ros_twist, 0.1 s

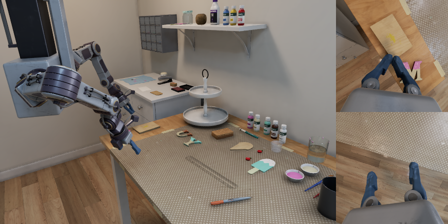R 322 -181 195, 25 36 -90, 82 -57 0, 72. L 315 451 111, 54 -20 -82, -34 -94 1, 0. Base. Camera 401 -1098 694, 9 93 -36, 99 -11 -5

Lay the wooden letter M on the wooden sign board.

right_twist: {linear: {x: 0.000, y: 0.000, z: 0.000}, angular: {x: 0.00, y: 0.00, z: 0.00}}
right_gripper: {position: 0.072}
left_twist: {linear: {x: 0.000, y: 0.000, z: 0.000}, angular: {x: 0.00, y: 0.00, z: 0.00}}
left_gripper: {position: 0.000}
cmd_vel: {linear: {x: -0.070, y: 0.005}, angular: {z: 0.16}}
